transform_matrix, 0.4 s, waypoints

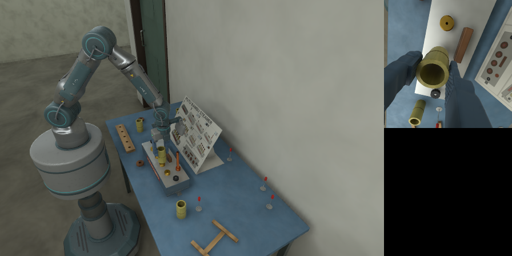R 439 -242 169, 1 0 -100, 100 0 1, 43. Base. Camera 113 -1123 1009, 39 70 -60, 88 -47 1
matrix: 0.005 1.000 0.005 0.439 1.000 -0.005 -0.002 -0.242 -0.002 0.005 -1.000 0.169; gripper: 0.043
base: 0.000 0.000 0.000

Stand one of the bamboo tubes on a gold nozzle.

matrix: 0.005 1.000 0.005 0.439 1.000 -0.005 -0.002 -0.241 -0.002 0.005 -1.000 0.167; gripper: 0.033
